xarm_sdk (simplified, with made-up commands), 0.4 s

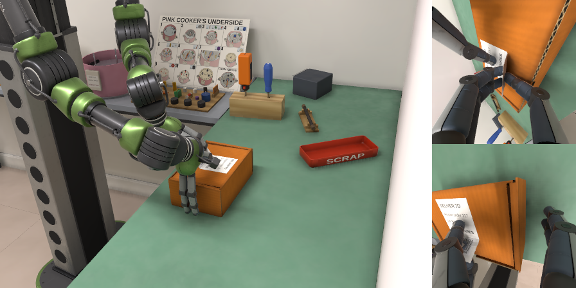R 553 -108 66, 4 36 -93, 9 -93 -36, 126, tips 0 -78 144, 12 74 147, -12 74 147. L 498 -31 101, 66 34 -67, -71 -1 -71, 0, tips 0 7 145, 12 -6 146, -12 -5 146. Base. Camera 1091 -875 696, -47 74 -48, 86 51 -5
right.set_servo_cartesian([552.7, -107.7, 65.6, -158.8, -4.0, 3.8])
right.set_gripper_position(850)
right.move_thumb(0.0, -78.4, 144.1)
right.move_index(11.5, 74.0, 146.7)
right.move_middle(-11.5, 73.8, 147.0)
left.set_servo_cartesian([498.4, -30.7, 101.3, -133.4, 13.4, -75.5])
left.set_gripper_position(0)
left.move_thumb(0.0, 6.8, 144.6)
left.move_index(11.5, -6.3, 146.1)
left.move_middle(-11.5, -5.3, 146.3)
base.move(0.0, 0.0, 0.0)

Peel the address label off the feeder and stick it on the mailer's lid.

right.set_servo_cartesian([552.3, -106.5, 59.7, -159.8, -3.8, 3.7])
right.set_gripper_position(809)
right.move_thumb(0.0, -71.1, 147.1)
right.move_middle(-11.5, 73.7, 147.1)
left.set_servo_cartesian([497.3, -31.0, 103.8, -133.4, 13.3, -75.5])
left.move_thumb(0.0, 6.9, 144.7)
left.move_index(11.5, -7.3, 146.7)
left.move_middle(-11.5, -5.9, 146.3)
